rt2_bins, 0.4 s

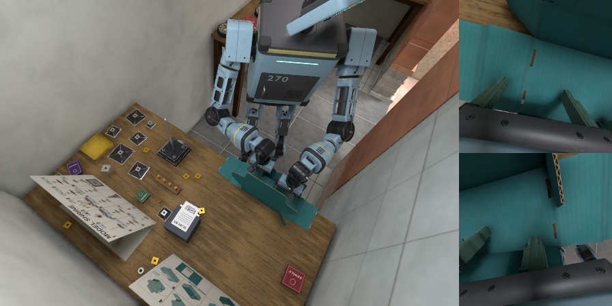R 423 -81 30, 13 7 -99, -49 -86 -12, 0. L 527 34 16, 18 -10 -98, -50 -86 0, 98. Base. Camera 945 -275 1116, -50 2 -86, -5 100 6

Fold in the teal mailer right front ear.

0 120 87 128 127 126 128 254 128 128 153 130 129 108 27 128 128 128
